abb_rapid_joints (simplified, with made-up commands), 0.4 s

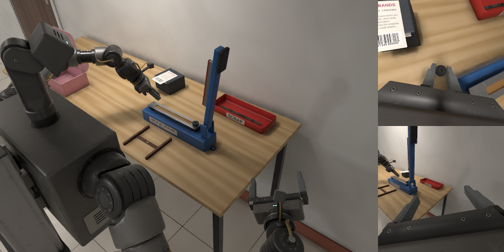R joints -23 42 61 129 -58 18 -129, 400 -450 1030, 84 54 -7, 53 -78 32, 110. L joints 83 51 -93 92 -48 -8 -85, 652 319 846, 48 -29 -83, -52 -86 0, 25. Torso joints 664. Base. Camera -133 -679 1683, 54 55 -64, 67 -74 -6
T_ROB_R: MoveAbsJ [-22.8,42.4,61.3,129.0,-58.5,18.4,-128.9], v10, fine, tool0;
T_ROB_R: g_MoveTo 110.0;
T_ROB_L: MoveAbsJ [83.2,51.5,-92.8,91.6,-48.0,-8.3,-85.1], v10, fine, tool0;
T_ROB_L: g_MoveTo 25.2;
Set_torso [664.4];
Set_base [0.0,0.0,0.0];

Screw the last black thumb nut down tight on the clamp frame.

T_ROB_R: MoveAbsJ [-22.8,42.3,61.2,129.0,-58.5,18.3,-129.0], v10, fine, tool0;
T_ROB_L: MoveAbsJ [90.8,47.7,-92.1,114.4,-67.7,-28.0,-39.2], v300, fine, tool0;
T_ROB_L: g_MoveTo 0.0;
Set_base [0.1,0.0,0.0];
